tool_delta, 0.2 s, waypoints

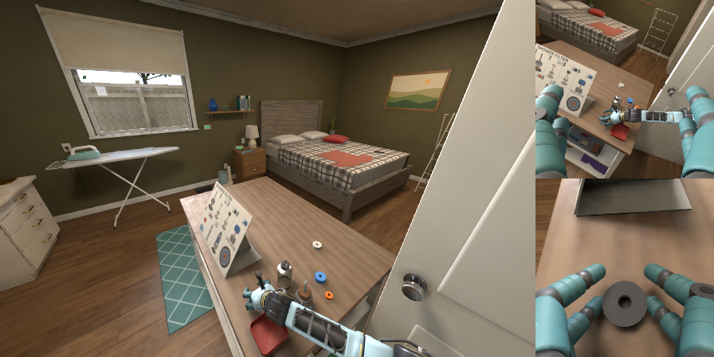R -48 687 447, -39 66 64, 86 0 52, 35, tips 19 -25 131, 19 26 131, -19 28 131, -19 -28 131. L -304 137 124, 61 27 75, 79 -28 -55, 112, tips 19 66 131, 19 -66 131, -19 -66 131, -19 66 131. Base. Camera 1517, 0 42 91, 100 0 0

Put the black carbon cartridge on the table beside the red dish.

R499500500500500500514t500491500i500508500m500499498r500502499 L500500500
